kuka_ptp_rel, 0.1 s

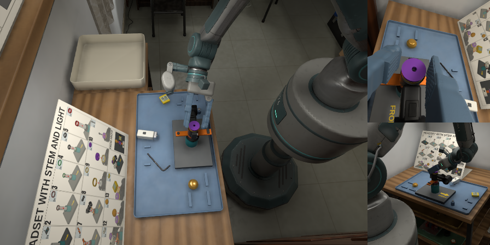R joints -3 42 116 77 58 20, 501 228 165, -3 82 -57, 99 8 7, 41. Torso joints 263. Camera 464 571 801, 8 -48 -88, -98 -22 3

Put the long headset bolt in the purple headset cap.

PTP_REL {A1 0.37, A2 -1.08, A3 0.08, A4 -1.61, A5 0.09, A6 1.14}
